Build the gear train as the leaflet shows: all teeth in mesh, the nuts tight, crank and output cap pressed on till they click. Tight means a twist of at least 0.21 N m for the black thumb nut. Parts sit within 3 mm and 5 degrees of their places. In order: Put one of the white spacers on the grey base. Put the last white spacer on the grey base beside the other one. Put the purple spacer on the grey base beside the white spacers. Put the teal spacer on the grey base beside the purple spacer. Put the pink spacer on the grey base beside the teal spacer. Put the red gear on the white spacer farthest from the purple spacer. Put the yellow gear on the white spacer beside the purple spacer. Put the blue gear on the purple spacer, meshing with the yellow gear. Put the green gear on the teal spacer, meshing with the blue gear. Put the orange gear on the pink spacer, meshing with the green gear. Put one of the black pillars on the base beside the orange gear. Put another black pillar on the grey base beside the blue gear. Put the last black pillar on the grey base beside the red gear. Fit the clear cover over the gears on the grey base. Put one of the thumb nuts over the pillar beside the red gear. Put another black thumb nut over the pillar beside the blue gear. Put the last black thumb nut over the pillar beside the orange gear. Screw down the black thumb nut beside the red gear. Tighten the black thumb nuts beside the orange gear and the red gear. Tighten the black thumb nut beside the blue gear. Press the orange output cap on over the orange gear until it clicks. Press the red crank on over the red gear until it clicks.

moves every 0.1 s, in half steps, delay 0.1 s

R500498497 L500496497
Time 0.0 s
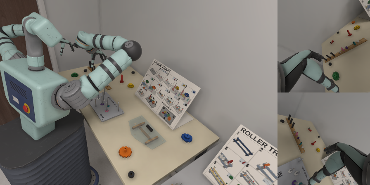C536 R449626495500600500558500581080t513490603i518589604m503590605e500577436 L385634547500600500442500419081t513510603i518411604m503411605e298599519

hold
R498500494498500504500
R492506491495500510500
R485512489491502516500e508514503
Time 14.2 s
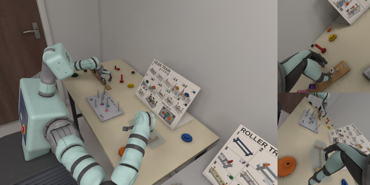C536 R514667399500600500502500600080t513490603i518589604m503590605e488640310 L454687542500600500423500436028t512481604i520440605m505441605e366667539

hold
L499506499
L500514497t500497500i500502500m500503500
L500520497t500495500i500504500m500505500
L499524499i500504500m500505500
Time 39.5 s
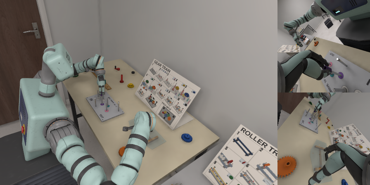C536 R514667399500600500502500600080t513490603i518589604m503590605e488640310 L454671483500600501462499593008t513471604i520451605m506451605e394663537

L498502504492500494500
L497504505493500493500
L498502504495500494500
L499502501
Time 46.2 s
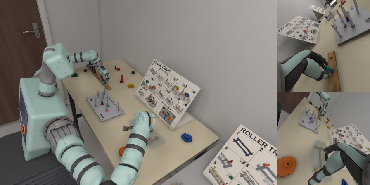C536 R514667399500600500502500600080t513490603i518589604m503590605e488640310 L449689548500600500410500543013t513474605i520448605m505449606e359652540

Lt500498500m500501500
L497498500t500496498i499501499m500503498
L497496500t501491497i499502499m500504497
L499482499
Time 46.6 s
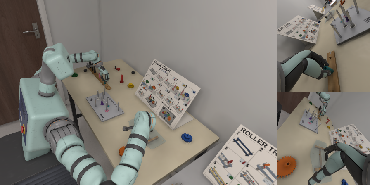C536 R514667399500600500502500600080t513490603i518589604m503590605e488640310 L449689548500600500410500544010t513472605i520450605m506450606e359652540

L499462499i499503499
L499438496i499504499m499505499
L499418487t500493498
L503420468500494500500
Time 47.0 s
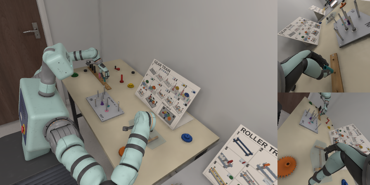C536 R514667399500600500502500600080t513490603i518589604m503590605e488640310 L449679547500600500410500543008t513471604i520450605m505451605e359646541

L509434444500486500500
L515456420500478500500
L518478406500474500500t500491497i499505498m500504497
L519490401499472499500t500489496m500505497
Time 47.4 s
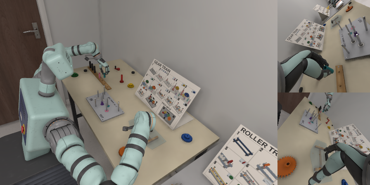C536 R514667399500600500502500600080t513490603i518589604m503590605e488640310 L452667533500600501405499531008t513471604i520450605m505452606e360639541

L520494396499472499500i499506498
L519492395499474499500
L519492395499474499500
L519492395497472500500t500490497
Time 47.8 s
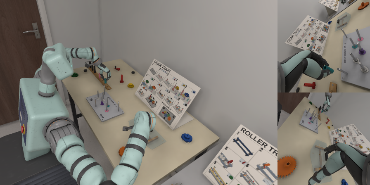C536 R514667399500600500502500600080t513490603i518589604m503590605e488640310 L456666513500600501401500513007t513471604i520450605m505452605e366638542

L520492396497472500500
L522492398499474499500
L519494403499476499500
L511502428499480499500
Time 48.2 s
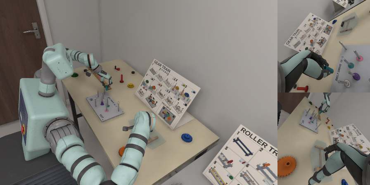C536 R514667399500600500502500600080t513490603i518589604m503590605e488640310 L462665488500600501400500490008t513471604i520451605m505452605e393634540

L505510458499488499500
L501512480
L498510494t499491497i499504498m500504498
L497506500t499493498i499503499m500503499
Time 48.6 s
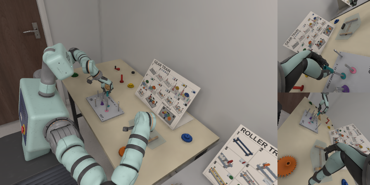C536 R514667399500600500502500600080t513490603i518589604m503590605e488640310 L464668479500600501402500483008t513471604i520451605m505452605e400633537

hold
L497498500
Lm500504498
hold
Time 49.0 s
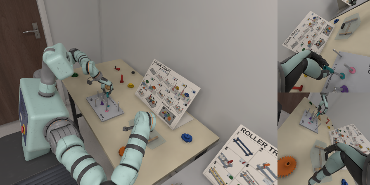C536 R514667399500600500502500600080t513490603i518589604m503590605e488640310 L464668479500600500402500483008t512471604i520450605m505451605e400634537

hold
L496500501500498497500
L494500500499498496500
L494500500499500496500
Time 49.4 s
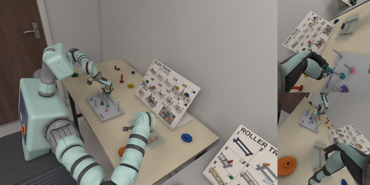C536 R514667399500600500502500600080t513490603i518589604m503590605e488640310 L464669479502600500402502482008t512471604i520450605m505451605e400634538

L494502502499500496500
L496504501t501492497i500504498
L497508500m500505498
L497510500
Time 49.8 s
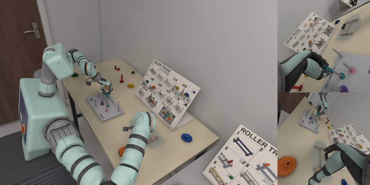C536 R514667399500600500502500600080t513490603i518589604m503590605e488640310 L463670479504600500402504482008t512471604i520450605m505451605e399636538

L497512500i499504499
L497516500
L497522500
L497536500
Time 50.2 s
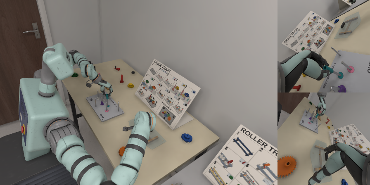C536 R514667399500600500502500600080t513490603i518589604m503590605e488640310 L463674479504600500402504482008t512471604i520450605m505451605e399639538

L497546500t501491498e500548500
L496548498i499505499
L496542498t501493498i499504499m500504498
L497528500t500498499i500502499m500502499
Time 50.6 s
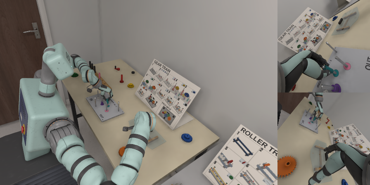C536 R514667399500600500502500600080t513490603i518589604m503590605e488640310 L463684479504600500402504482008t512471604i520450605m505451605e399648538

L497516500t500501500i500500499m500499500
L497506497t500502500i500499500m500499500
Lt500502500i500498500m500498500
L497498500t500503500i500497500m500498500
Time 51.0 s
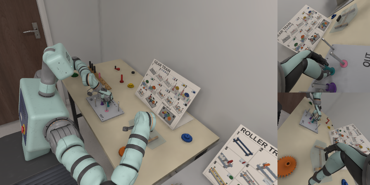C536 R514667399500600500502500600080t513490603i518589604m503590605e488640310 L463688479504600500402504482011t512472604i520449605m505449606e398650538

Lt500503500i500496500m500497500
Li500497500m500497499
hold
L499488501t500501500i500499500m500498500
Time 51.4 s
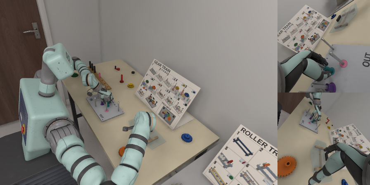C536 R514667399500600500502500600080t513490603i518589604m503590605e488640310 L463688479504600500402504482017t512475604i520445605m505446605e398650538

L499474501t500502500
L497452500
L497426503i500499500
L496424525500504500500t501504500i500496500m500496500
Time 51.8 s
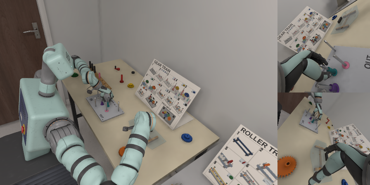C536 R514667399500600500502500600080t513490603i518589604m503590605e488640310 L463683479504600500402504482020t512477604i520445605m505444605e399646538

L494444559501508501500
L492468587500512503500
L490490600499514501500
L489500606500516500500
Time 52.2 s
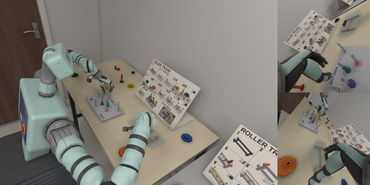C536 R514667399500600500502500600080t513490603i518589604m503590605e488640310 L462670494502600499401502489027t513480604i520441605m505441605e380639542

L488502604501516501500
L487500603501516501500
L484500602501516501500
L477502601503516503500
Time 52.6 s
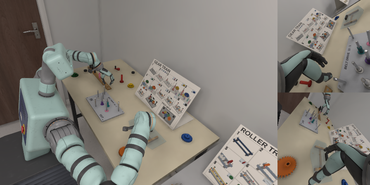C536 R514667399500600500502500600080t513490603i518589604m503590605e488640310 L460671514501600499400501500027t513480604i520441605m505440605e367638542

L470502599503516503500
L463502597503516500500
L456502595501518499500
L449502590501518501500
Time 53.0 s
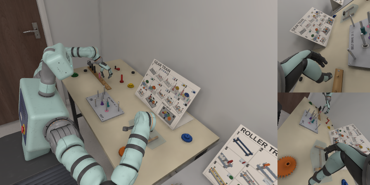C536 R514667399500600500502500600080t513490603i518589604m503590605e488640310 L452672539500600499401501514027t513480604i520441605m505440605e355636540

L445502589501518501500
L444502584501518499500
L444502582503516500500
L453508568501514501500
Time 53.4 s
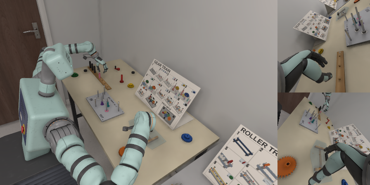C536 R514667399500600500502500600080t513490603i518589604m503590605e488640310 L440673559501600499404501527027t513480604i520441605m505440605e351635538

L468520545501510501500
L482524522501506501500
L493516507
L499508499
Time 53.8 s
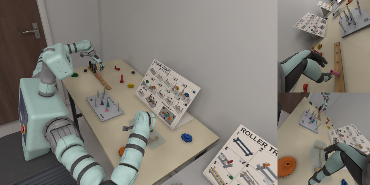C536 R514667400500600500502500600080t513490603i518589604m503590605e488640310 L434677568501600499406501534027t513480604i520441605m505440605e352638539

L499504496
hold
L499498499
hold
hold
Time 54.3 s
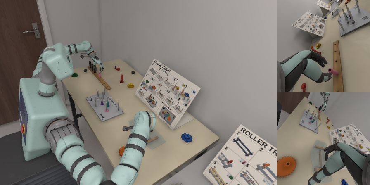C536 R514667399500600500502500600080t513490603i518589604m503590605e488640310 L434679568500600499406501534027t513480604i520441605m505440605e352639539

L501508499
L501520499501500501500t500498501i500502501m500503500
L500530500t500496501i500504501m500505500
L500536500t500496500i500505500m500505500
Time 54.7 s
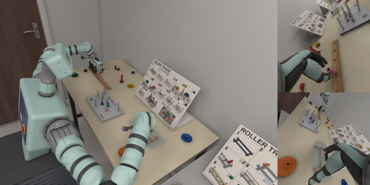C536 R514667399500600500502500600080t513490603i518589604m503590605e488640310 L434683568500600500406500534024t513479605i520442606m505443605e352641539

L499530499t500494500i500507500m500505500
L497518497t500495500i500507500m500505500
L497506497t500496500i500506500m500505500
L499498499t500495500i500506500m500505500
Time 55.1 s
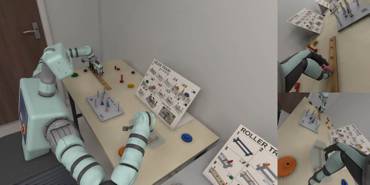C536 R514667399500600500502500600080t513490603i518589604m503590605e488640310 L434688568500600500406500534012t513474605i520450606m505449606e352643539

Lt500495500m500505500
Lt500497499i499503499m500501499
L499494499t500492497i499504498m500503498
L499482499t501489496i498505498m500504497
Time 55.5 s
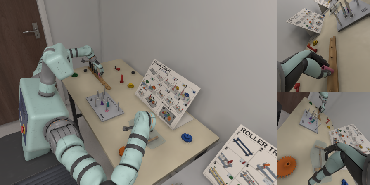C536 R514667399500600500502500600080t513490603i518589604m503590605e488640310 L435688568500600500406500534009t513473605i520452606m505450606e352643539

L500466494t501488496i499505498
L510454472m499506497
L526448448i499506497
L539458426
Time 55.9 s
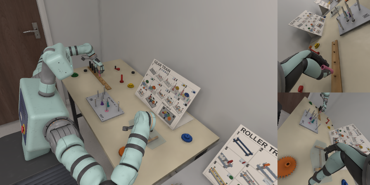C536 R514667399500600500502500600080t513490603i518589604m503590605e488640310 L438679563499600500406499534007t513471604i520453605m505450605e353639539

L545474412
L548480407
L547482405
L544482405
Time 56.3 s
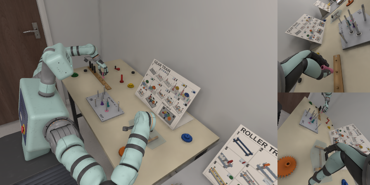C536 R514667399500600500502500600080t513490603i518589604m503590605e488640310 L447675545499600501406499534007t513471604i520453605m505451605e355639540

L540480403
L534482400499502499500
L529482397
L523482397
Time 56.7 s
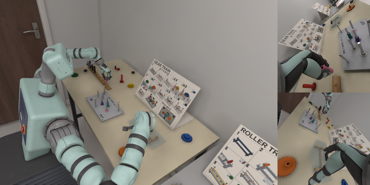C536 R514667399500600500502500600080t513490603i518589604m503590605e488640310 L457671521499600501406499534007t513471604i520453605m505451605e365640542

L518482396
L512482396
L508482394
L506484396
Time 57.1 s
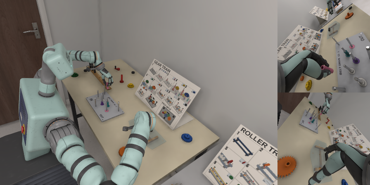C536 R514667399500600500502500600080t513490603i518589604m503590605e488640310 L461668497500600501406499534007t513471604i520453605m505451605e378640542

L504484395
L504482395
L503484401
L500496422
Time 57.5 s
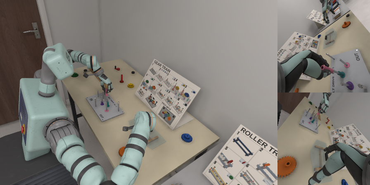C536 R514667399500600500502500600080t513490603i518589604m503590605e488640310 L463665474500600501406499534007t513471604i520453605m505451605e396637539

L500506446
L499510472
L496508493
L496506501
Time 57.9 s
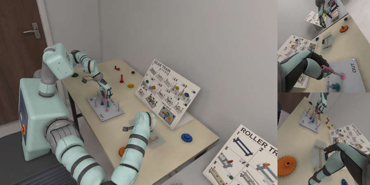C536 R514667399500600500502500600080t513490603i518589604m503590605e488640310 L463667467500600500406500534007t513471604i520453605m505451605e403637537

L499502501
hold
hold
hold
L496498501503500500500
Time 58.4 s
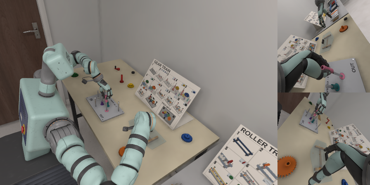C536 R514667399500600500502500600080t513490603i518589604m503590605e488640310 L464668467500600500406500534007t513471604i520453605m505451605e403637537

L496500501504500502500
L497502500504500502500
L497502500506500500500
hold
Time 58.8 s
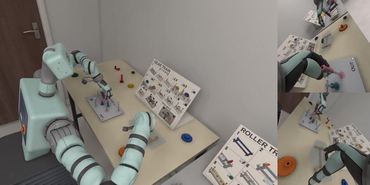C536 R514667399500600500502500600080t513490603i518589604m503590605e488640310 L463669467499600503406498534007t513471604i520453605m505451605e404637536

L497500500
L497504500
L496506501
L497508500
